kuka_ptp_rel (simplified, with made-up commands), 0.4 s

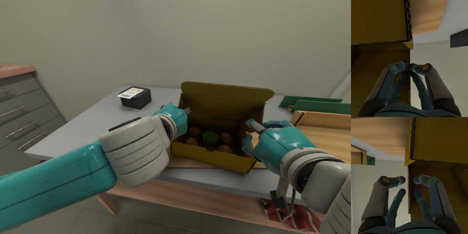R joints 36 34 -80 124 -29 -87 39, 420 -103 124, 93 11 -36, 15 77 62, 27, tips 0 -20 123, 20 0 123, 0 20 123, -20 0 123. L joints 10 16 -52 117 -40 -71 10, 441 99 121, 93 -2 -36, -21 76 -61, 2, tips 0 7 122, 8 0 122, 0 -8 122, -8 0 122. Torso joints 510. Base. Head 17 35. Camera 159 26 320, 78 24 -58, 30 -96 0

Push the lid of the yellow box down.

R: PTP_REL {A1 -0.58, A2 17.52, A3 -5.54, A4 10.50, A5 -4.11, A6 13.69, A7 4.48}
R: GRIP(27.5)
L: PTP_REL {A1 0.03, A2 0.00, A3 0.03, A4 0.12, A5 0.07, A6 -0.09, A7 -0.10}
L: GRIP(0.0)
L: SET_middle({middle_x 0.0, middle_y -0.9, middle_z 0.2})
